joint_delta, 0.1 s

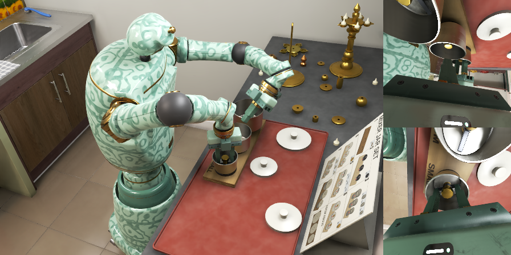R joints 142 26 -135 125 127 -61 164, 412 -137 80, 0 0 -100, 94 34 0, 36. L joints 92 20 -71 81 159 -115 -37, 462 6 151, -53 -45 -72, 65 -76 0, 0. Torso joints 230. Base. Camera 638 -1120 1061, -25 73 -63, 96 25 -9

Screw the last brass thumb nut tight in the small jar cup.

R482516521501490474404500 L500499500499500500500500 B500500500
